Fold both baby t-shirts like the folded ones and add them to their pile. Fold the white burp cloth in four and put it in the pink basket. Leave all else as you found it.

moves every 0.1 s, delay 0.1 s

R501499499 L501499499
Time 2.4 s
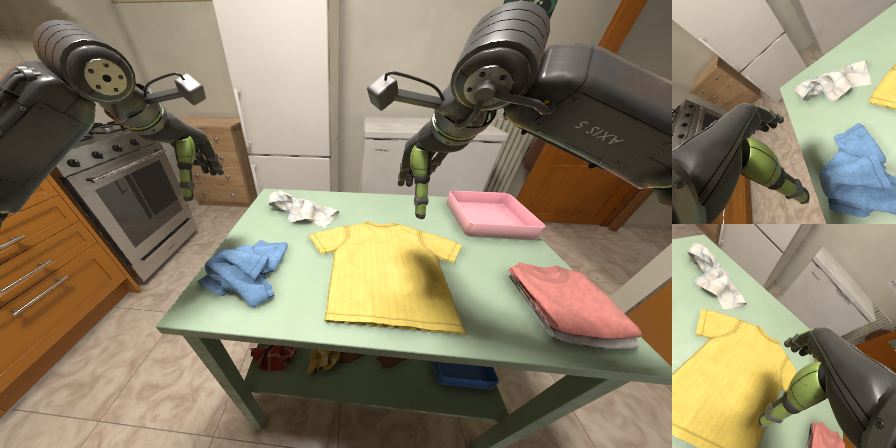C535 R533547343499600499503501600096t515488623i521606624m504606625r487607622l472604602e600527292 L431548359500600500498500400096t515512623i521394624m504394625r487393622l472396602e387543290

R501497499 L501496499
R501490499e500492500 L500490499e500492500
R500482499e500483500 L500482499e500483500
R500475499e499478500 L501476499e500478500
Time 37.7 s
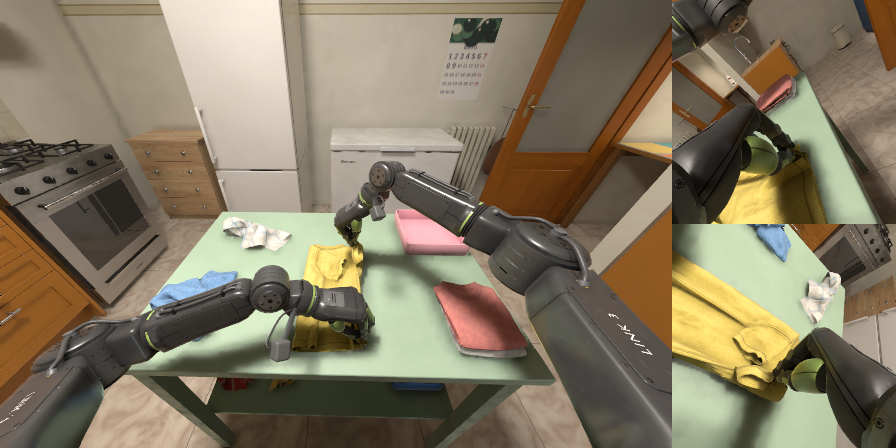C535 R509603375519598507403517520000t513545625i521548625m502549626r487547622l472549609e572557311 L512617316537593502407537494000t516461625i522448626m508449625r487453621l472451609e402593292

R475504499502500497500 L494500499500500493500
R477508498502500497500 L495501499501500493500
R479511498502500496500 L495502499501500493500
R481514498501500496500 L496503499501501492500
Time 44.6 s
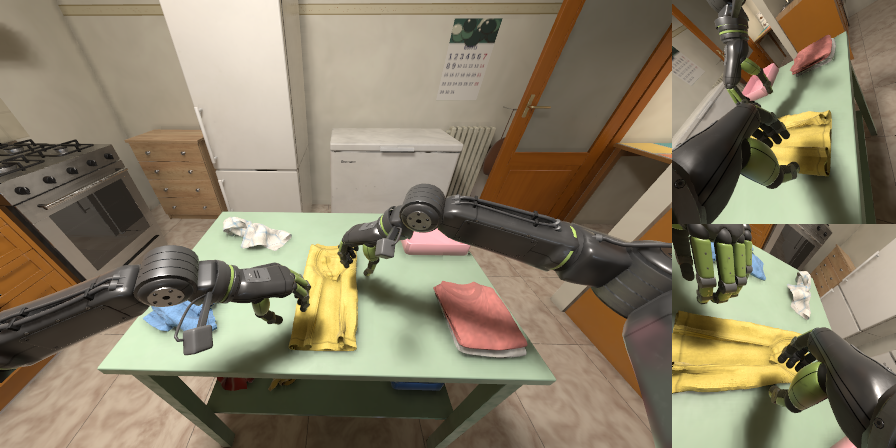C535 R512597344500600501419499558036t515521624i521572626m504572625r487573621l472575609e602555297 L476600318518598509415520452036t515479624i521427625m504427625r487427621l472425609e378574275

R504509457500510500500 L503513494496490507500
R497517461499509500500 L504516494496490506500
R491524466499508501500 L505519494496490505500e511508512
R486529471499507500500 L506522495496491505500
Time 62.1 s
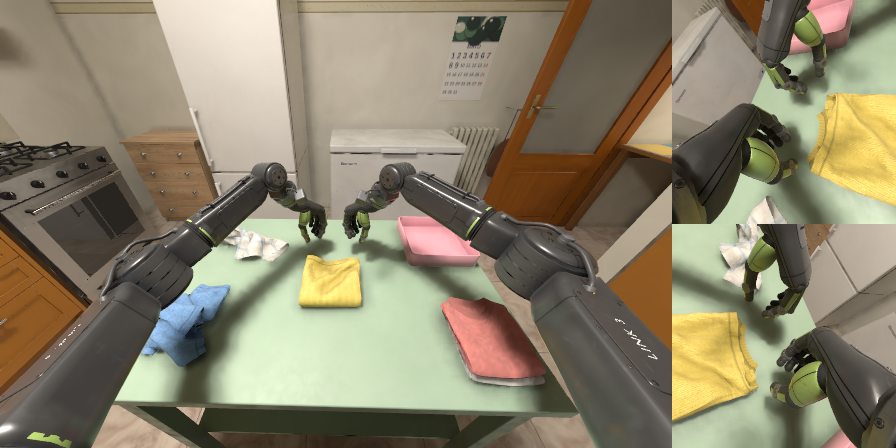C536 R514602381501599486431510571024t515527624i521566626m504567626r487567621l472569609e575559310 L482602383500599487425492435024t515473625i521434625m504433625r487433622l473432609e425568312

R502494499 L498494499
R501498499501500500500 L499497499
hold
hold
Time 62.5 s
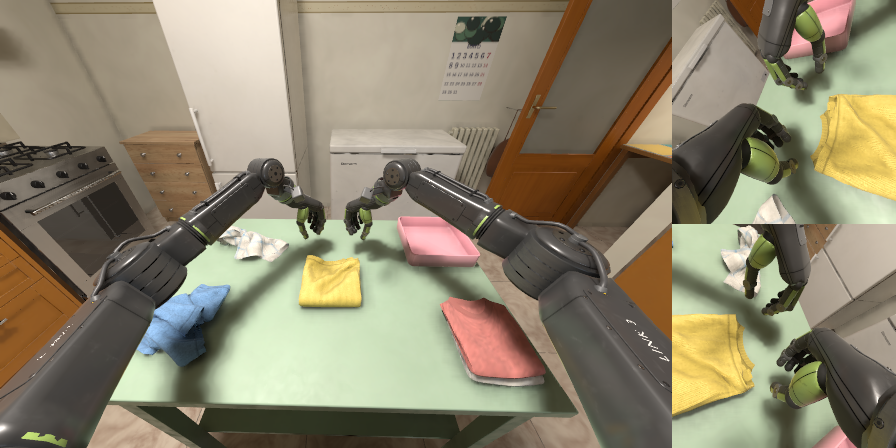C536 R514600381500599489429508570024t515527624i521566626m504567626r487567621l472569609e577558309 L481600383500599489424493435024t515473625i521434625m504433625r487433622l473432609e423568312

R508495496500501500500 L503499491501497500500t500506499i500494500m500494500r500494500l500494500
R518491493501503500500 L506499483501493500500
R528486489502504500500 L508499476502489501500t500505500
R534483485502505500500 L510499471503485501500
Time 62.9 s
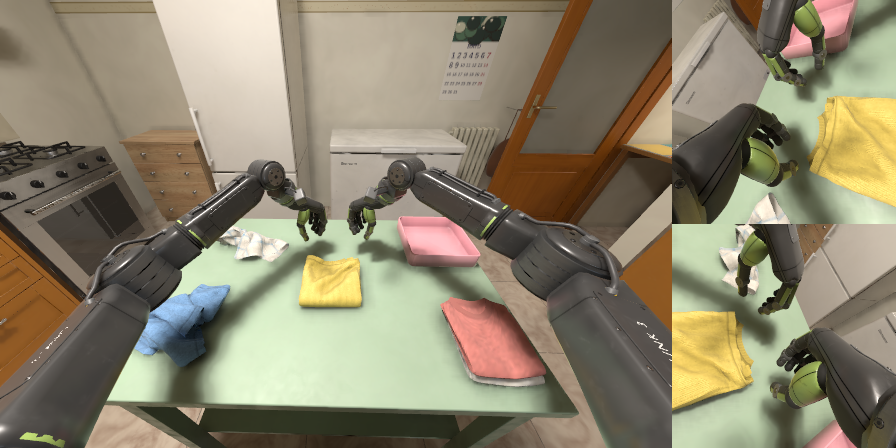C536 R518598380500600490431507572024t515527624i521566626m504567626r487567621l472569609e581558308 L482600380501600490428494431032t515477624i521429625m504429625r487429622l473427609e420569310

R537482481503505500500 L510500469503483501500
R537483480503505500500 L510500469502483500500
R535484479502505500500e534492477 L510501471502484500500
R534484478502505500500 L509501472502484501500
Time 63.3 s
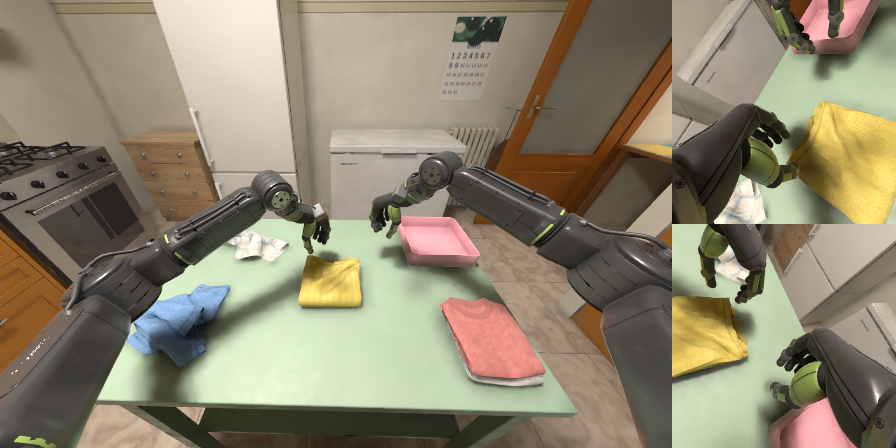C535 R533592373500600495436504577024t515527624i521566626m504567626r487567621l472569609e597556300 L486600368501600495445496416036t515479625i521428625m504427625r487427622l473426609e413572307

R533484476502505499500 L509500474502484501500
R532485474502505499500 L509501475502484501500
R531484473502505500500 L508501476502484501500e507500503
R530484473501505500500 L507502477502485501500e509500504
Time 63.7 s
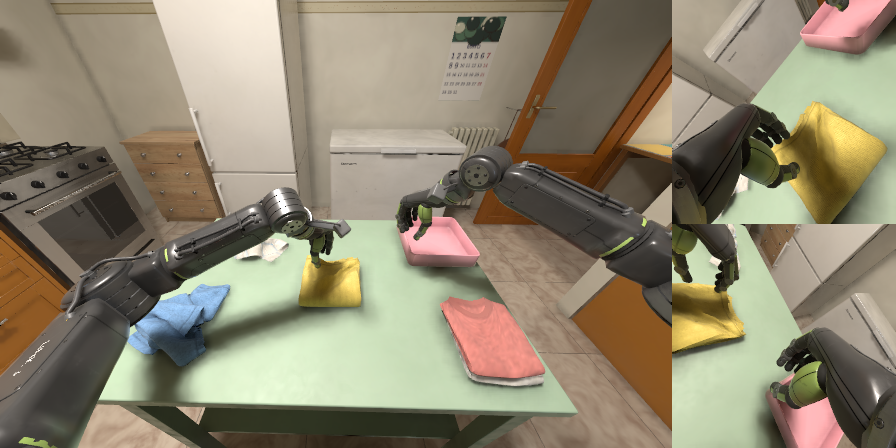C535 R548585364500600498443501582024t515527624i521566626m504567626r487567621l472569609e611553289 L490601357501600499467499406036t515479625i521428625m504427625r487427622l473426609e413573307

R529485470501505500500 L507505479501488500500e509503503
R528486467500506500500 L506509480500491500500
R527485465499505500500 L505512482500493500500
R525487464499505499500 L505516482500493500500
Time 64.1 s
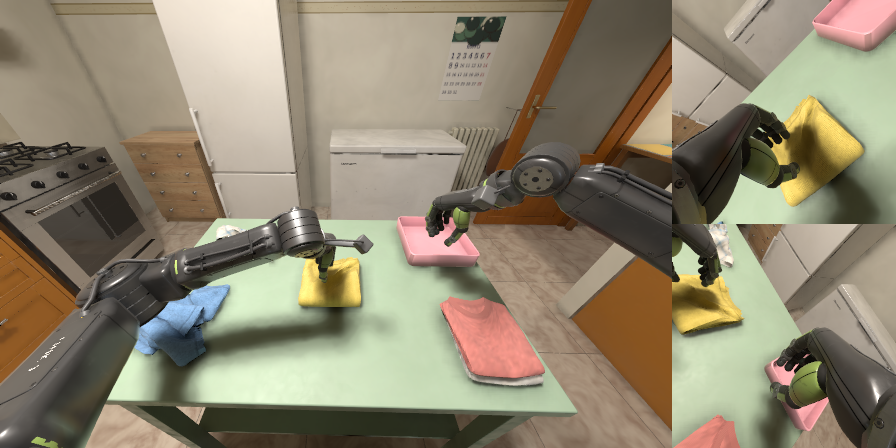C535 R561579351500600500450499586024t515527624i521566626m504567626r487567621l472569609e621552275 L493603348500600501485501401036t515479625i521428625m504427625r487427622l473426609e416575308

R524487463500505499500 L504518484499493500500
R522488463500504500500 L504519486499493500500
R517490469499503500500 L503516489500495500500
R512493477499503500500 L502511492500496500500
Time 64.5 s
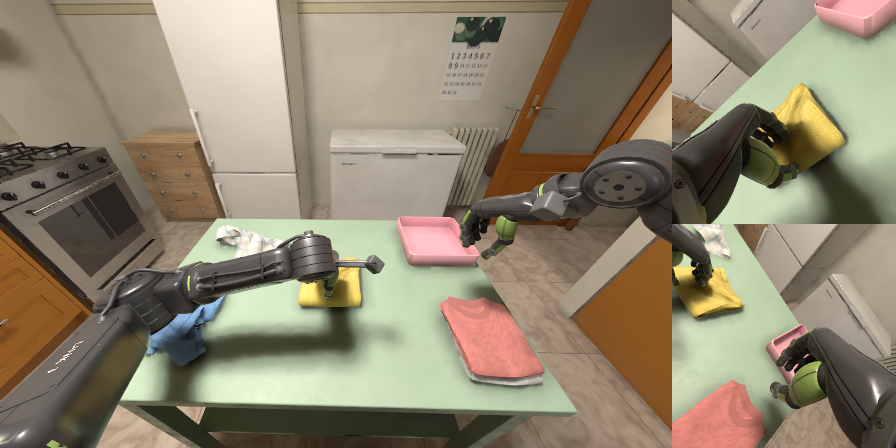C535 R571574336500600501456499590024t515527624i521566626m504567626r487567621l472569609e629552259 L495611342500600500496500400036t515479625i521428625m504427625r487427622l473426609e419580308

R505496488 L500505496
hold
hold
L499499500
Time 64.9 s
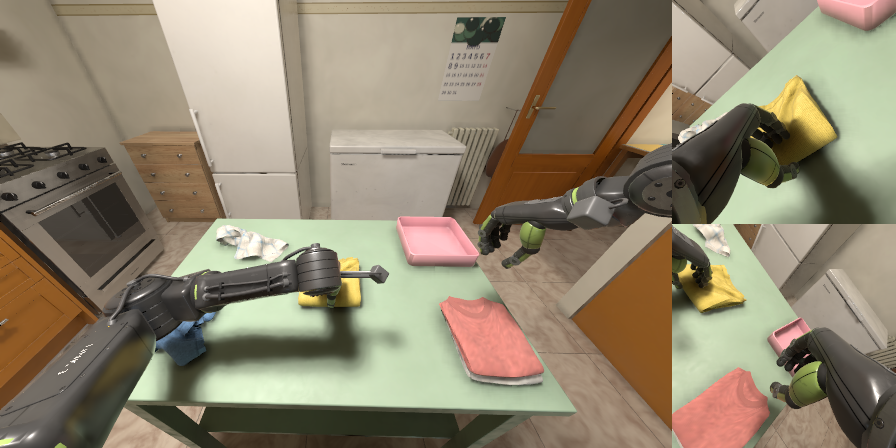C535 R575572330500600500458500591024t515527624i521566626m504567626r487567621l472569609e630552254 L496615340500600500499500400036t515479625i521428625m504427625r487427622l473426609e421582308

hold
hold
hold
R498498499 L498499500
hold
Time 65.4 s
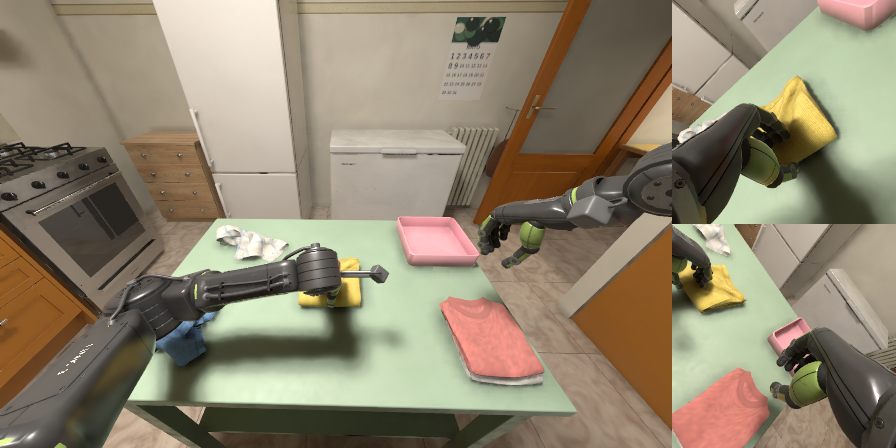C535 R575572330500600500458500591024t515527624i521566626m504567626r487567621l472569609e630552254 L496615340500600500499500400036t515479625i521428625m504427625r487427622l473426609e421582308

hold
R499499499
hold
L499501499
L500505499
L500508499
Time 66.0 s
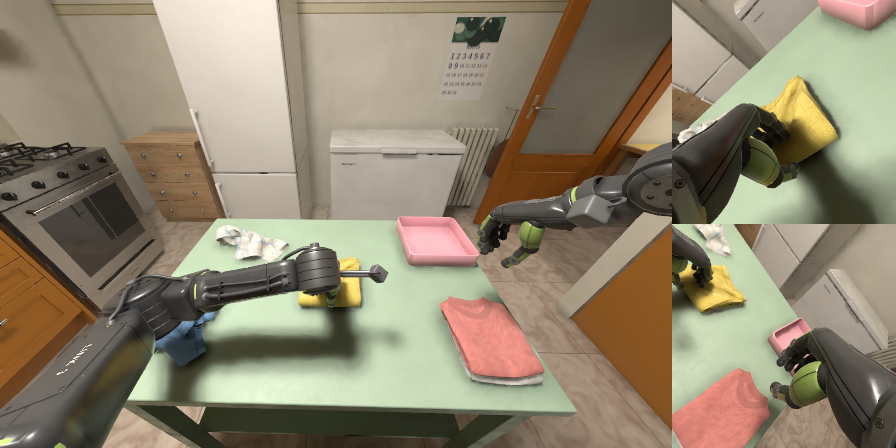C535 R575572330500600500458500591024t515527624i521566626m504567626r487567621l472569609e630552254 L496615340500600500499500400036t515479625i521428625m504427625r487427622l473426609e420582308

L500511500
L500511500
L500510499500499500500
L500507499
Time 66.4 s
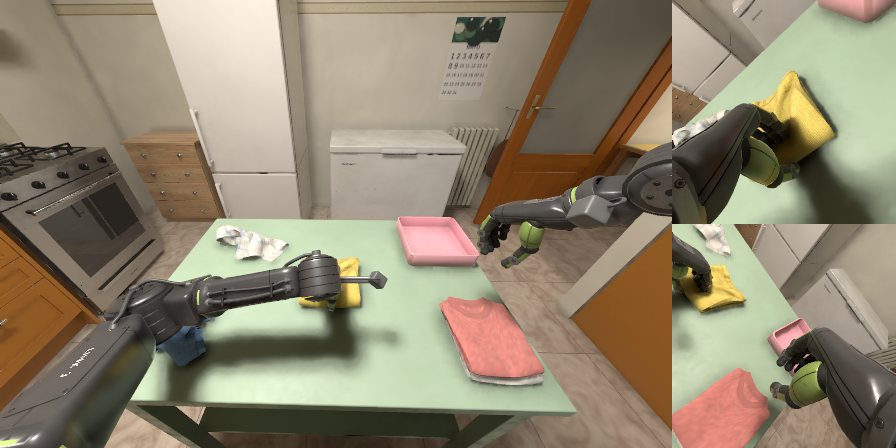C535 R575572330500600500458500591024t515527624i521566626m504567626r487567621l472569609e630552254 L496619341500600500499500400036t515479625i521428625m504427625r487427622l473426609e420585307

L499504499
Lm500500501
hold
hold
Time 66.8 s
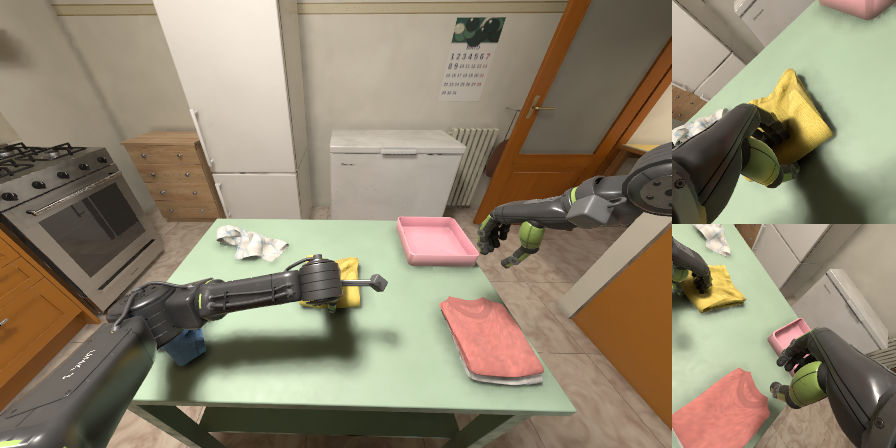C535 R575572330500600500458500591024t515527624i521566626m504567626r487567621l472569609e630552254 L496621341500600501500501400035t515479625i521428625m504429625r487428622l473426609e421586307

Lm499499501
hold
Li500499501
Lm500498501
Li501498501
hold
Lm500498501
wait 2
Lt500494500i500506500m500504501r500506500l500506500
L499502499m500505500
Lt500494500i500506500m500505500r500506500
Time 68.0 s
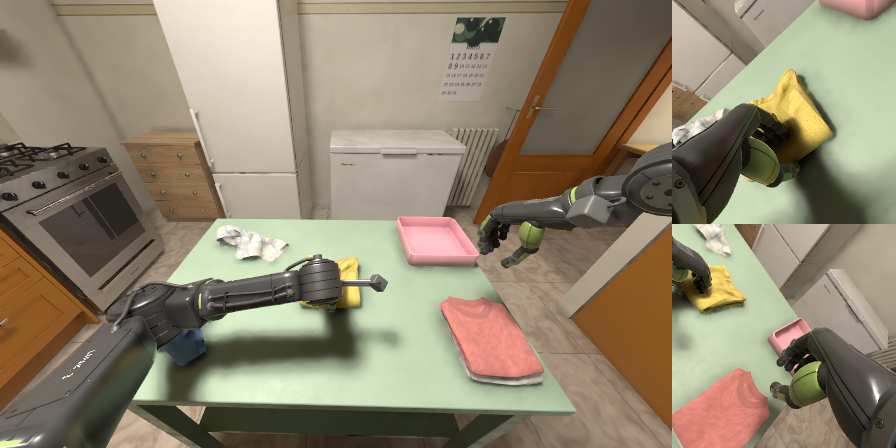C535 R575572330500600500458500591024t515527624i521566626m504567626r487567621l472569609e630552254 L496621341500600501500501400031t515476625i521430626m504430626r487430622l472429609e421586307

Lt500495500i500507500m500506500r500506500l500505500
Lt500495500i500507500r500506500l500505500
Lt500495500i500507499m500505500r500506500
L499503497t500495500i500508499m500505500r500506500l500504500
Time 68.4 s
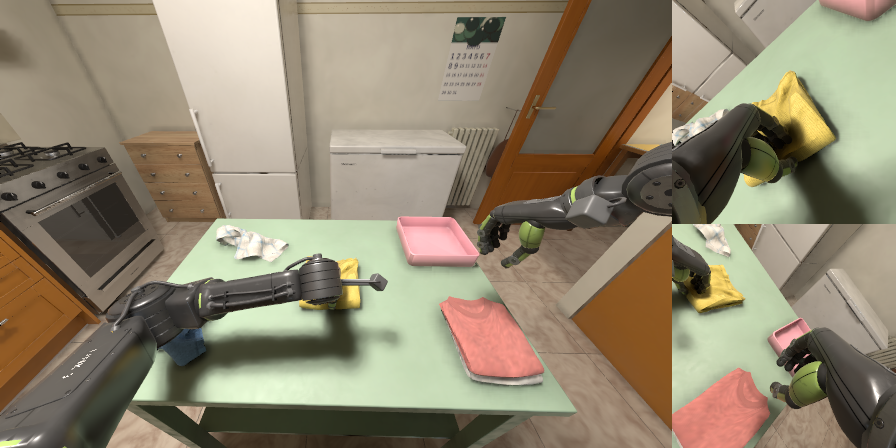C535 R575572330500600500458500591024t515527624i521566626m504567626r487567621l472569609e630552254 L496620341500600501500501400018t515470625i521437626m504436625r487438622l472435609e421585307

Lt500495500i500507499m500505500r500506500l500504500
Lt500495500i500506500m500505500r500506500l500504500
Lt500494500i500506500m500505501r500506499l500504500
Lt500493499i500506499m500505500r500507499l500504500
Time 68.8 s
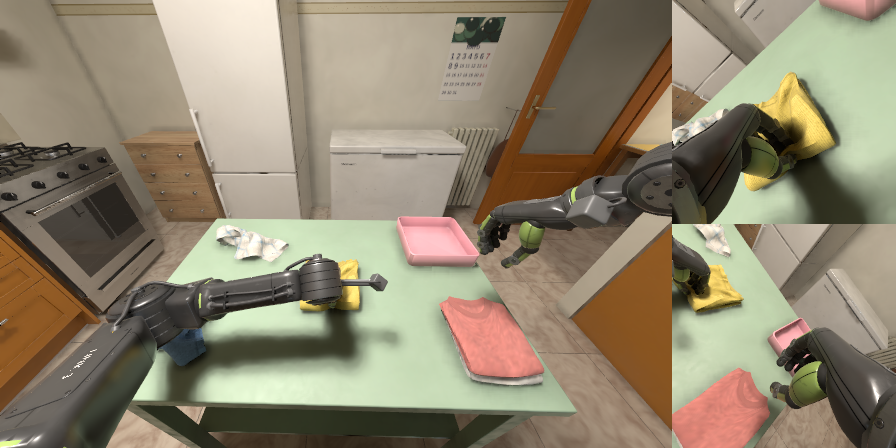C535 R575572330500600500458500591024t515527624i521566626m504567626r487567621l472569609e630552254 L496621341500600501500501400008t515466625i521443626m504442625r487445622l472440609e421585307

Lt500493499i500508499m500505500r500506500l500504500
Lt500492499i500502499m500506499r500505500l500504500
L499502498t500497499i500502499m500505500l500504500
Lm500505500l500505500
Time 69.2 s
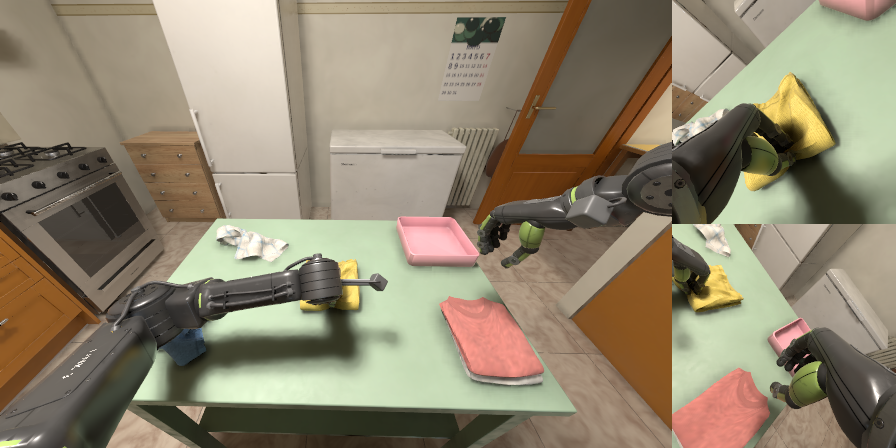C535 R575572330500600500458500591024t515527624i521566626m504567626r487567621l472569609e630552254 L496620341500600501500501400002t515464626i521447627m504447625r487451622l472445609e421585307

Li500500499m500505500l500505500
Lt502481494i499510496m500502498l501504500
L499502498t504466486i498517493m501505496
Lt507453475i497523488m501509494
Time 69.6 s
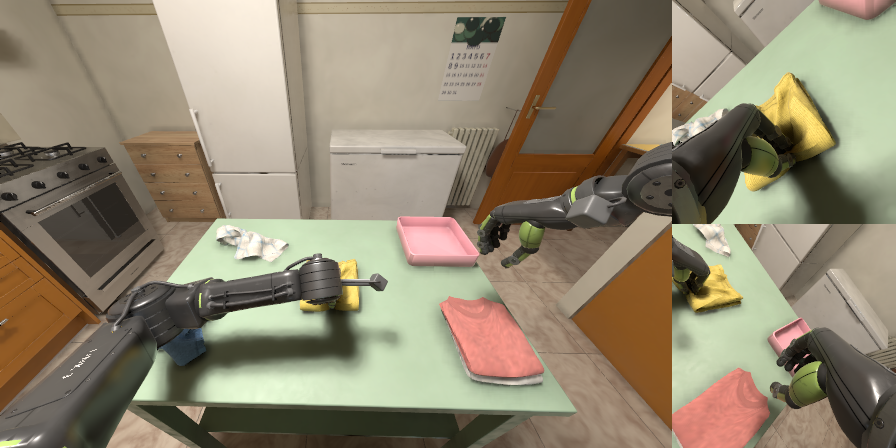C535 R575572330500600500458500591024t515527624i521566626m504567626r487567621l472569609e630552254 L496621341500600500500500400000t514465625i521451625m504451625r487452622l472450609e421585307

L499502499i497523488l500501500
hold
Lt506456475
hold
Lm501511494
L499503499i497525487
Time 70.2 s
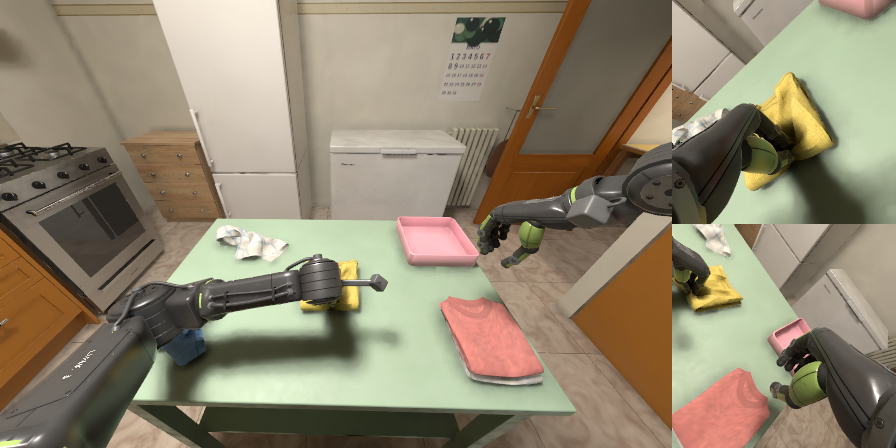C535 R575572330500600500458500591024t515527624i521566626m504567626r487567621l472569609e630552254 L496621341500600500500500400000t514462625i521449626m504450625r487452622l472451609e421586307

L499503499500500500500
L499502499
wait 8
L498497500499500500500
L498491501
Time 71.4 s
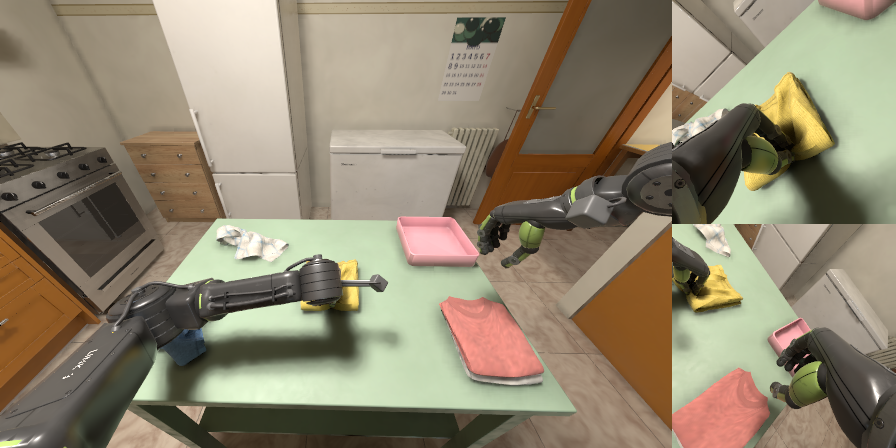C535 R575572330500600500458500591024t515527624i521566626m504567626r487567621l472569609e630552254 L496621341500600501500501400000t514462625i521449626m505450625r487452622l472451609e421586307

L499483503498500500500
L500476504497500500500
L499472505497501500500
L499472506497501500500
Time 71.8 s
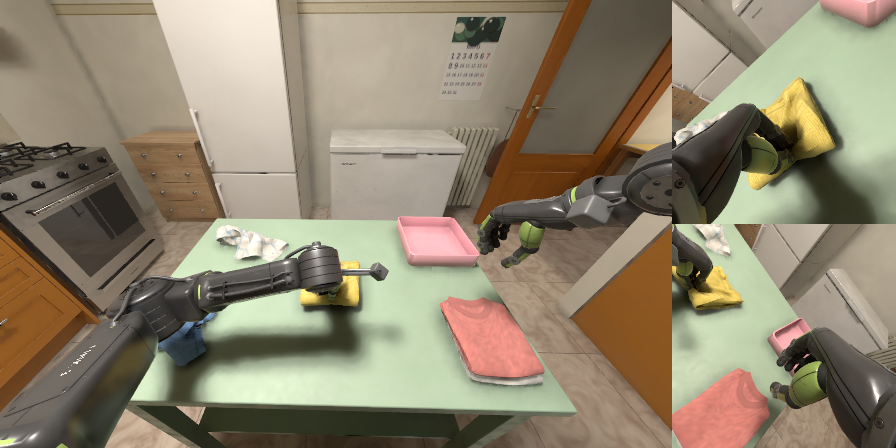C535 R575572330500600499458500591024t515527624i521566626m504567626r487567621l472569609e630552254 L496615342500600497500497400000t514461625i521449626m505450625r487452622l472451609e422583308

L499473506498501500500
L499474507498501500500
L499474508498502500500
L499474509499503500500
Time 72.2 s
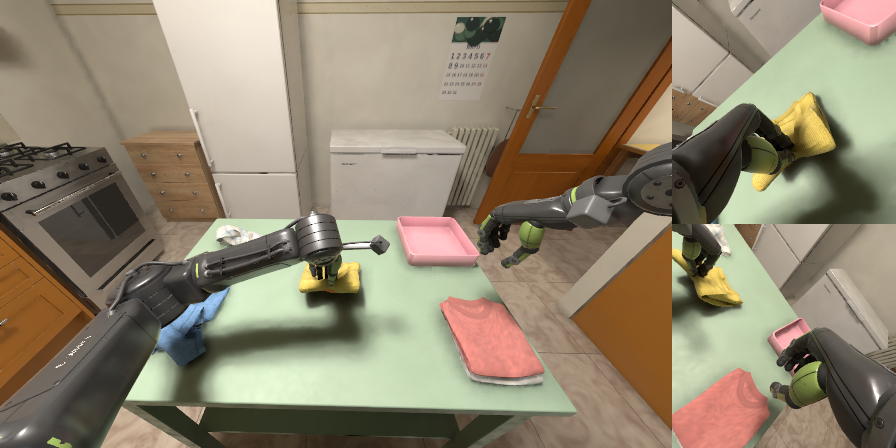C535 R575572330500600500458500591024t515527624i521566626m504567626r487567621l472569609e630552254 L496603345500600494498494400000t514461625i521449626m505450625r487452622l472451609e423577311

L498474510499502500500e502482505
L498475510498502500500
L499475510498503500500
L499475509499503500500
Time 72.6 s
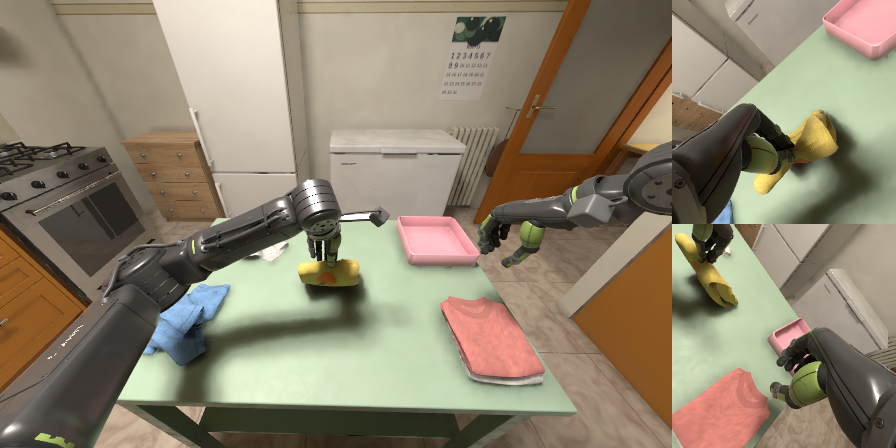C535 R575572330500600500458500591024t515527624i521566626m504567626r487567621l472569609e630552254 L496592349500600491495491401000t514461625i521449626m505450625r487452622l472451609e425569313

L499475508499505500500
L499476506499508500500
L500479505500512500500
L500480504500515500500
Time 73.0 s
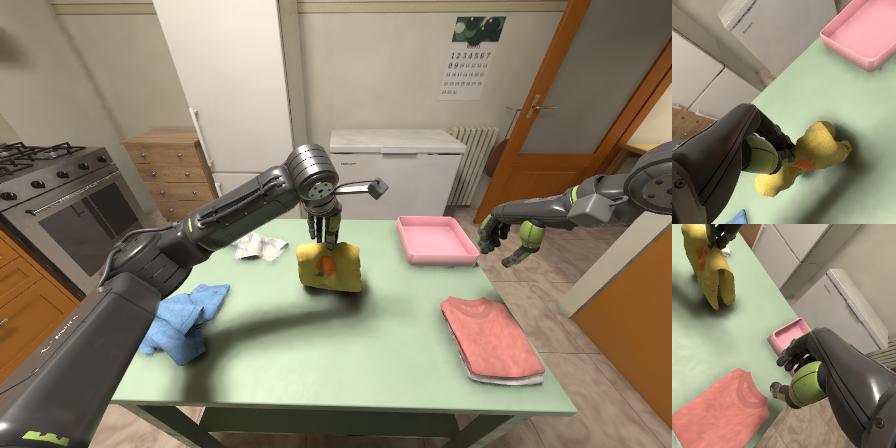C535 R575572330500600500458500591024t515527624i521566626m504567626r487567621l472569609e630552254 L496582353498599489487489402000t514461625i521449626m505450625r487452622l472451609e426563314

L500482503500516500500
L500482502500516499500
L501484502500516499500
L501485501500515500500
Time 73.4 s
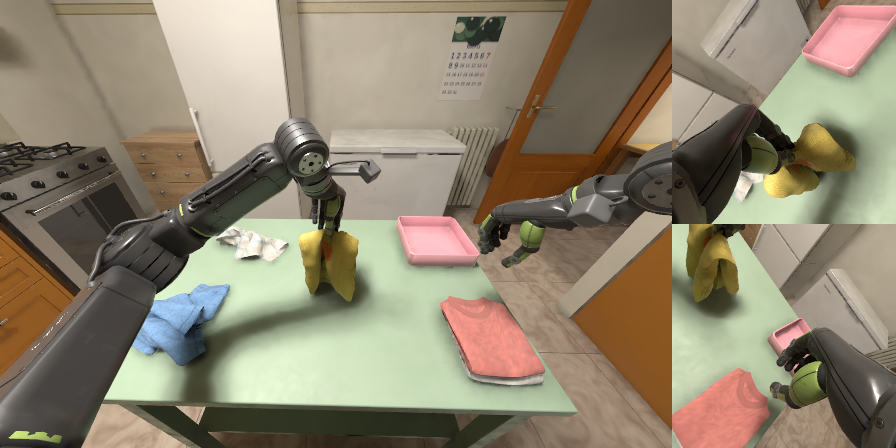C535 R575572330500600500458500591024t515527624i521566626m504567626r487567621l472569609e630552254 L496574354496599490464489407000t514461625i521449626m505450625r487452622l472451609e426559314

L501488500501512500500
L500491499501509499500
L499495499500505499500
hold
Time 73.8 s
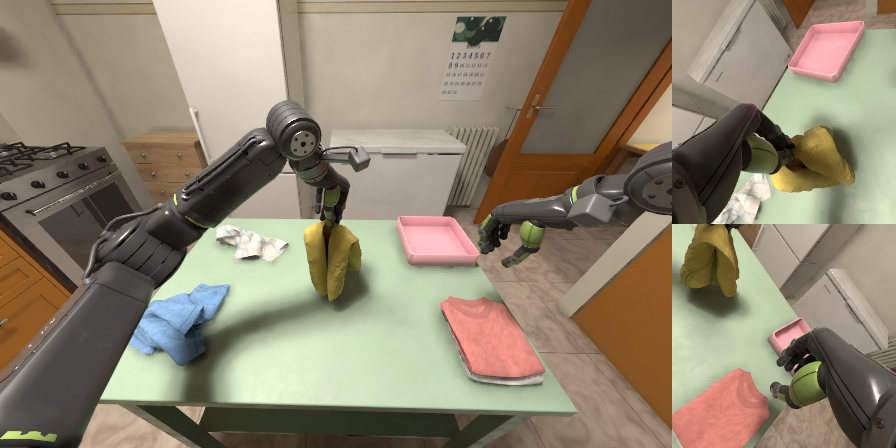C535 R575572330500600500458500591024t515527624i521566626m504567626r487567621l472569609e630552254 L497570355495599491448490415000t514461625i521449626m505450625r487452622l472451609e426557314

hold
hold
hold
hold
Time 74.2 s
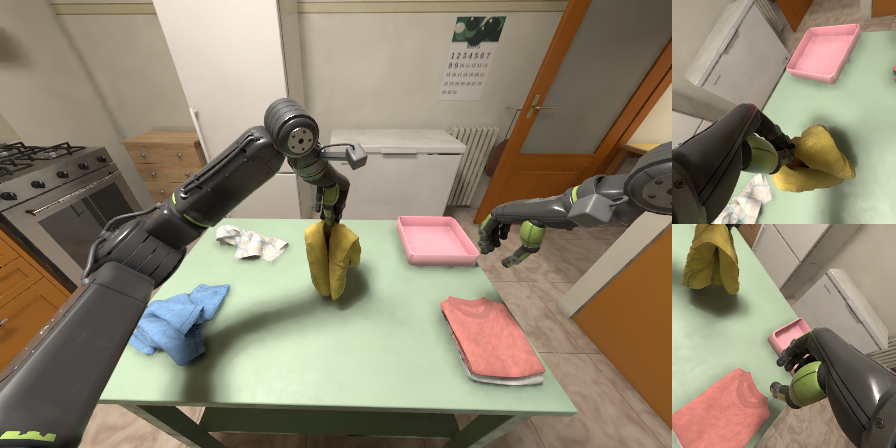C535 R575572330500600500458500591024t515527624i521566626m504567626r487567621l472569609e630552254 L497569355495599491447490416000t514461625i521449626m505450625r487452622l472451609e426557314

L499500499
hold
hold
hold
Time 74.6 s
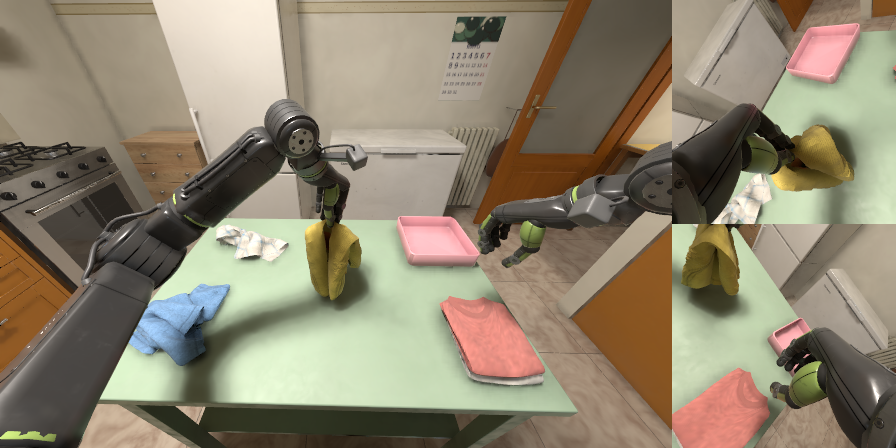C535 R575572330500600500458500591024t515527624i521566626m504567626r487567621l472569609e630552254 L497570355495599491447490416000t514461625i521449626m505450625r487452622l472451609e426558314

hold
hold
hold
hold
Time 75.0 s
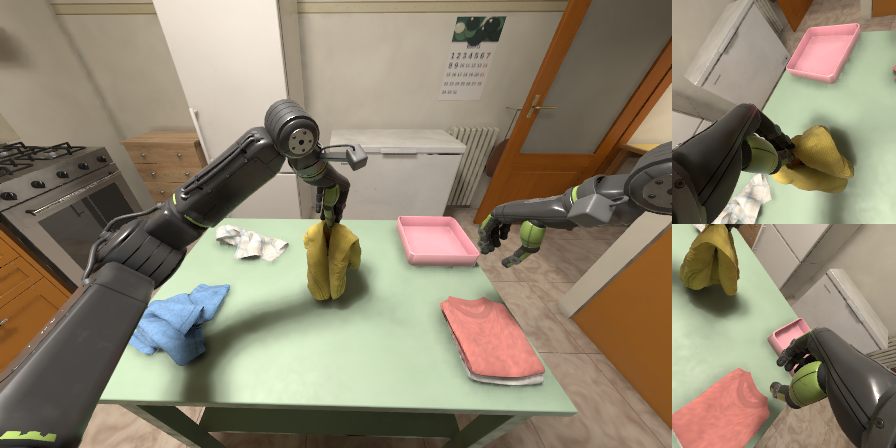C535 R575572330500600500458500591024t515527624i521566626m504567626r487567621l472569609e630552254 L497570355495599491447490416000t514461625i521449626m505450625r487452622l472451609e426558314

hold
hold
hold
hold
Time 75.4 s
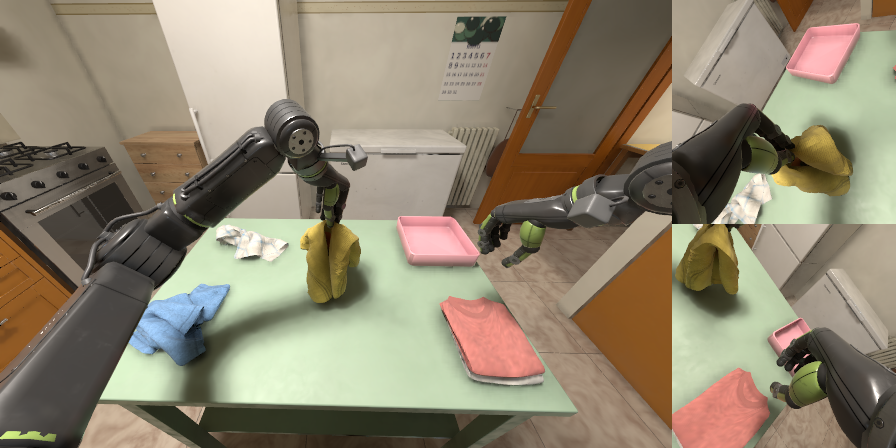C535 R575572330500600500458500591024t515527624i521566626m504567626r487567621l472569609e630552254 L497570355495599491447490416000t514461625i521449626m505450625r487452622l472451609e426558314

hold
hold
hold
hold
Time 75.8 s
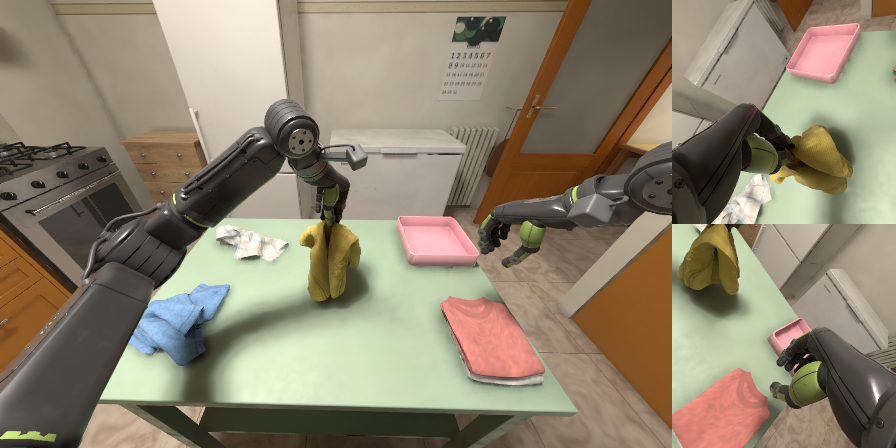C535 R575572330500600500458500591024t515527624i521566626m504567626r487567621l472569609e630552254 L497570355495599491447490416000t514461625i521449626m505450625r487452622l472451609e426558314

hold
hold
hold
hold
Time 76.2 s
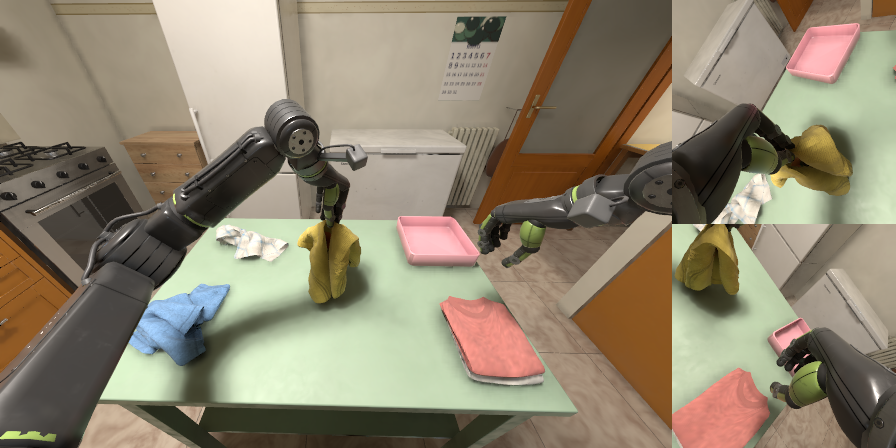C535 R575572330500600500458500591024t515527624i521566626m504567626r487567621l472569609e630552254 L497570355495599491447490416000t514461625i521449626m505450625r487452622l472451609e426558314

hold
hold
hold
hold
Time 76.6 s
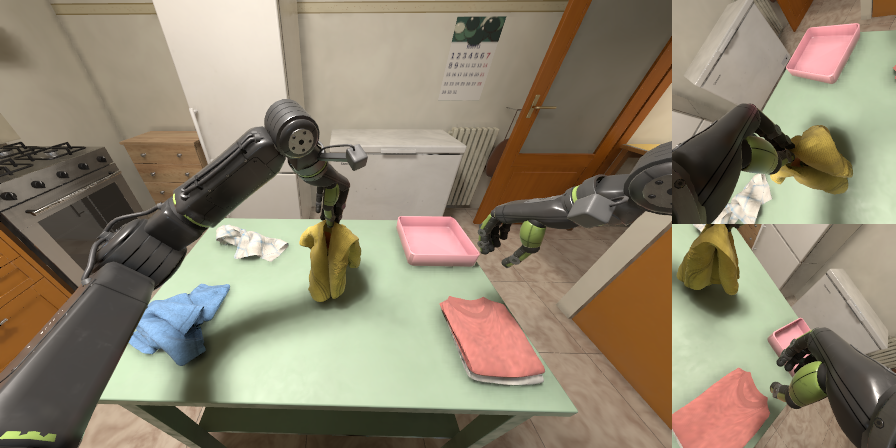C535 R575572330500600500458500591024t515527624i521566626m504567626r487567621l472569609e630552254 L497570355495599491447490416000t514461625i521449626m505450625r487452622l472451609e426558314

hold
hold
hold
hold
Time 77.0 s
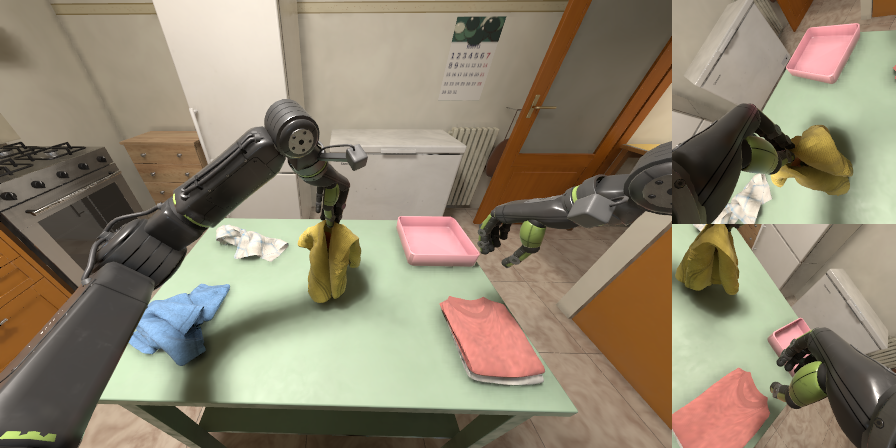C535 R575572330500600500458500591024t515527624i521566626m504567626r487567621l472569609e630552254 L497570355495599491447490416000t514461625i521449626m505450625r487452622l472451609e426558314

hold
hold
hold
hold
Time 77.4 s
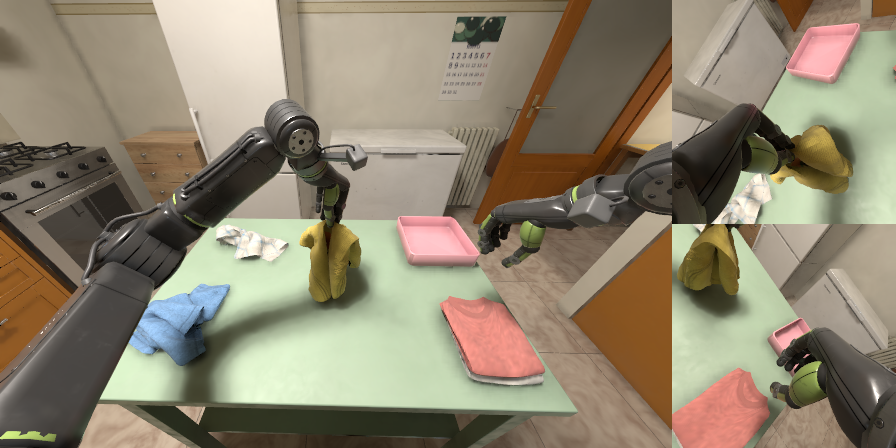C535 R575572330500600500458500591024t515527624i521566626m504567626r487567621l472569609e630552254 L497570355495599491447490416000t514461625i521449626m505450625r487452622l472451609e426558314

L499498499500504501500
L499498500499508502500
L499497501499513503500
L500497501499516504500
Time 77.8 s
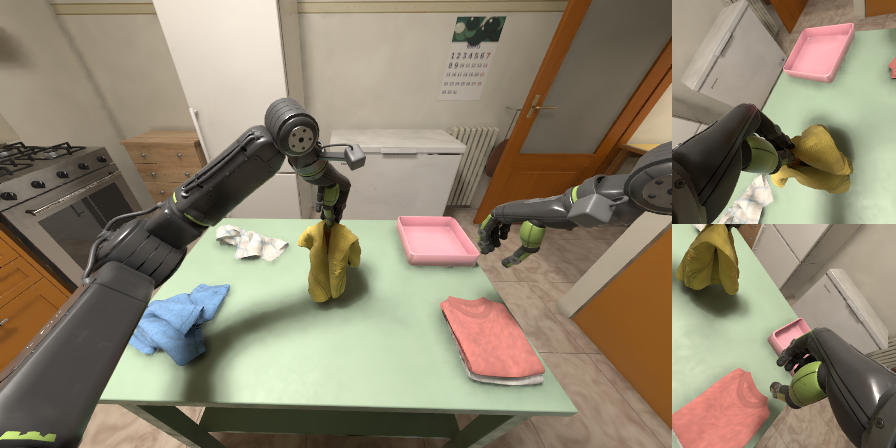C535 R575572330500600500458500591024t515527624i521566626m504567626r487567621l472569609e630552254 L497569355493599491442488419000t514461625i521449626m505450625r487452622l472451609e426557314

L500497501499517504500
L500497501499518504500
L499497501499518504500
L499497501498518504500
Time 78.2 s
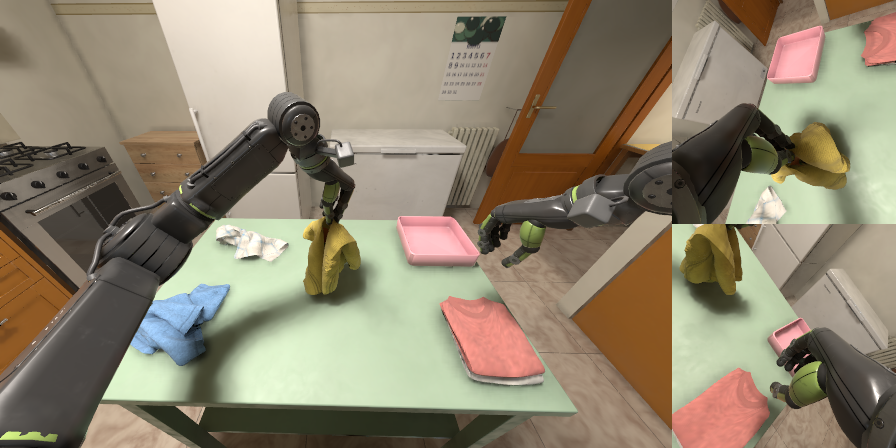C535 R575572330500600500458500591024t515527624i521566626m504567626r487567621l472569609e630552254 L497569356485598492425483436000t514461625i521449626m504450625r487452622l472451609e429555315

L500497501498518503500
L500498501499518503500e510491502
L499498501499518504500e508486501
L499498501499518504500e507485500
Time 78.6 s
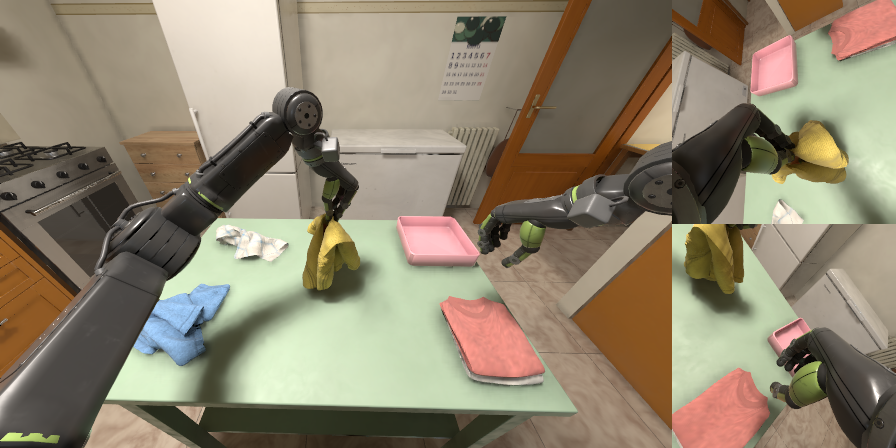C535 R575572330500600500458500591024t515527624i521566626m504567626r487567621l472569609e630552254 L497568357478597494412477459000t514461625i521449626m504450625r487452622l472451609e433553315

L499498501499518504500
L500498500499518504500e511487500
L500498500498518504500
L499497501498517504500e514487499
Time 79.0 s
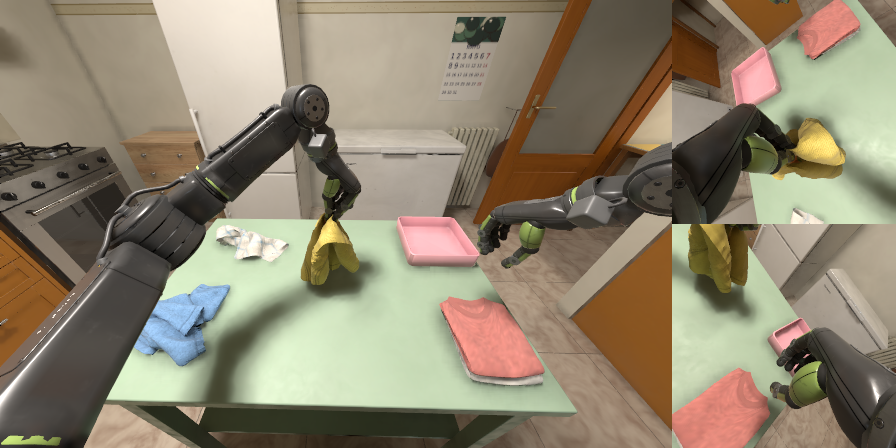C535 R575572330500600500458500591024t515527624i521566626m504567626r487567621l472569609e630552254 L497568358471596500406471484000t514461625i521449626m504450625r487452622l472451609e437547315

L499498500499517504500
L499499500499518504500e515490499
L500499499499518503500e514488499
L499498500499518503500
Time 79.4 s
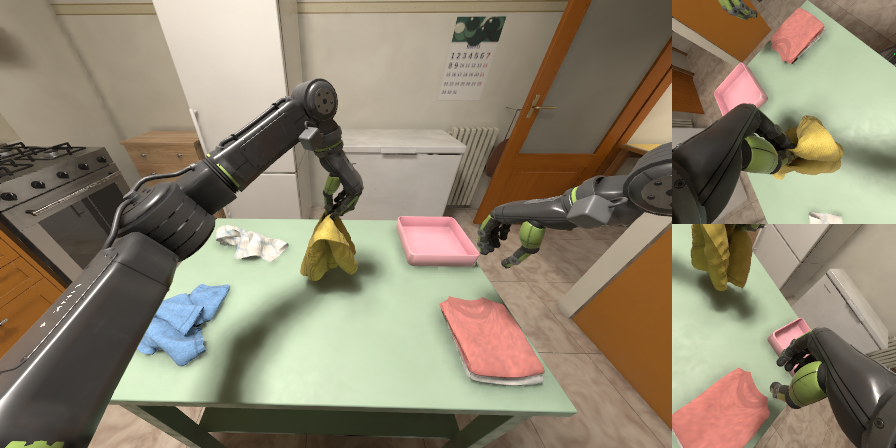C535 R575572330500600500458500591024t515527624i521566626m504567626r487567621l472569609e630552254 L497568359466594506407465510000t514461625i521449626m504450625r487452622l472451609e442543315

L499498500499518503500
L499500499500518502500
L499499499501518501500e509494499
L498499499501519501500
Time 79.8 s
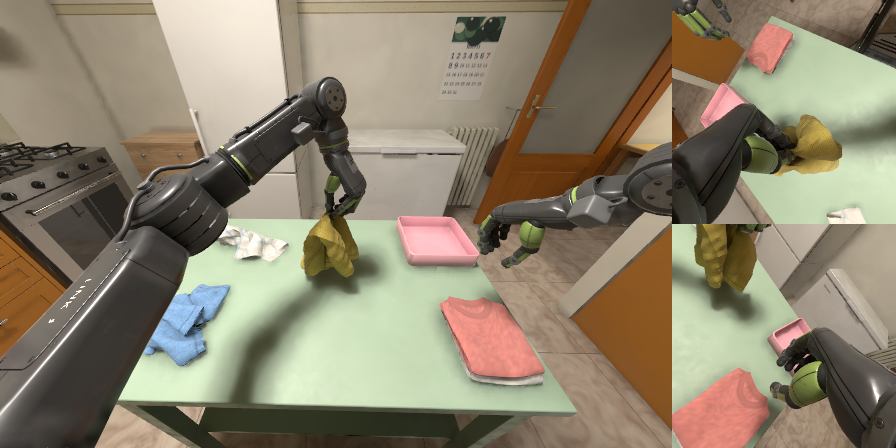C535 R575572330500600500458500591024t515527624i521566626m504567626r487567621l472569609e630552254 L497567360465593514414462534000t514460625i521449626m504450625r487452622l472451609e447540314

L499499499501519501500e508493498
L499500499501518501500
L499499500501518501500
L499499499500518500500
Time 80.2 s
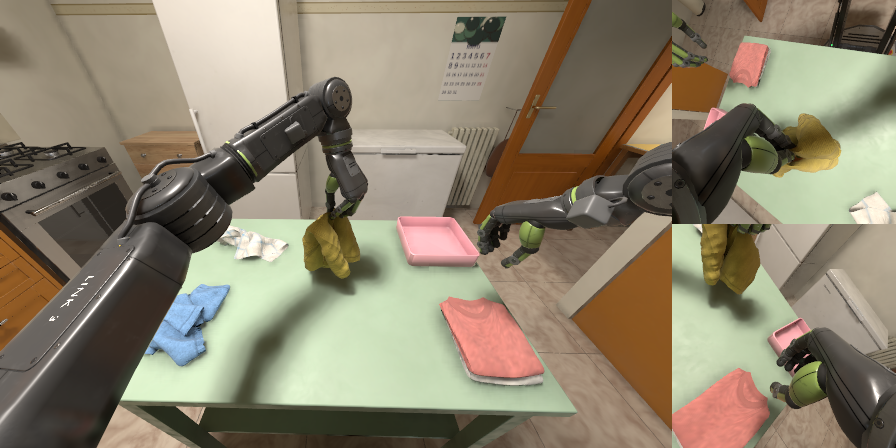C535 R574572330500600500458500591024t515527624i521566626m504567626r487567621l472569609e630552254 L497568360469592525427460556000t514460625i521449626m504450625r487452622l472451609e450537314

L499499499500518500500e507493497
L499499499501518501500
L499499499501518501500
L499500499501519501500e506494498
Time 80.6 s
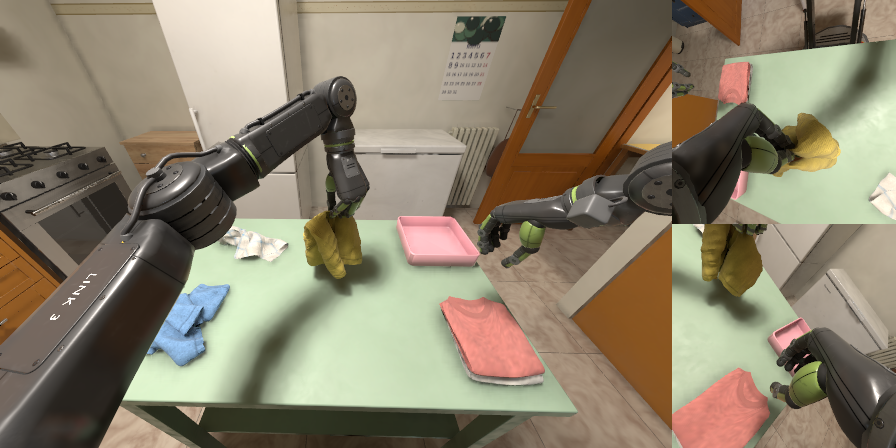C535 R575572330500600500458500591024t515527624i521566626m504567626r487567621l472569609e630552254 L498567361476591533445459573000t514460625i521449626m504450625r487452622l472451609e452535313

L499500500501519501500
L500499499501518500500e505491498
L500500499500518500500
R499499499 L499500499501518501500e504493497
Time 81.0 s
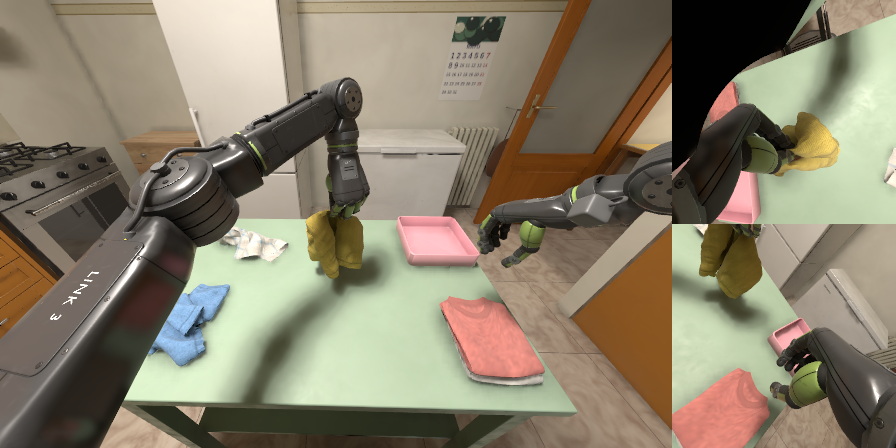C535 R574572330500600500458500591024t515527624i521566626m504567626r487567621l472569609e630552254 L498568361485591540468458585000t514460625i521449626m504450625r487452622l472451609e454533312

L499501499501518501500
L499500500501518500500
L499500499500515500500
L499501499500510501500
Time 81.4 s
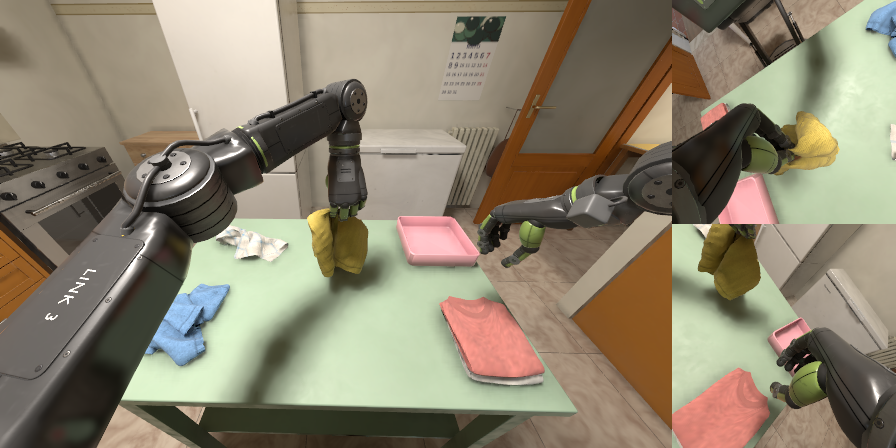C535 R574572330500600500458500591024t515527624i521566626m504567626r487567621l472569609e630552254 L499568362496590543492456590000t514460625i521449626m504450625r487452622l472451609e454531311

L499504496501505501500
L500510493502502500500
L500517488e482504503
L500522485502500499500
